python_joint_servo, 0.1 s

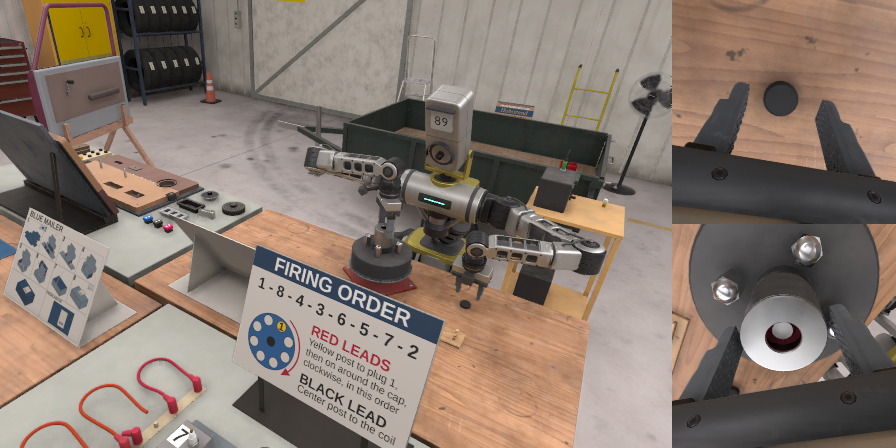R joints 114 34 -82 121 -62 97 137, 300 -86 197, 0 0 -100, -72 -69 0, 72. L joints 94 62 -94 134 -74 93 -110, 264 210 58, -26 0 -97, 2 100 0, 56. Torso joints 322. Base. Camera 1434 422 865, -75 -46 -47, -55 83 6
right.servo_j([1.982, 0.589, -1.434, 2.121, -1.089, 1.691, 2.392])
right.gripper.move(0.072)
left.servo_j([1.648, 1.086, -1.639, 2.332, -1.298, 1.630, -1.914])
left.gripper.move(0.056)
torso.move(0.322)
base.move(0.000, 0.000, 0.000)

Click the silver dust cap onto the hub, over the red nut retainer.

right.servo_j([2.011, 0.582, -1.410, 2.085, -1.050, 1.724, 2.381])
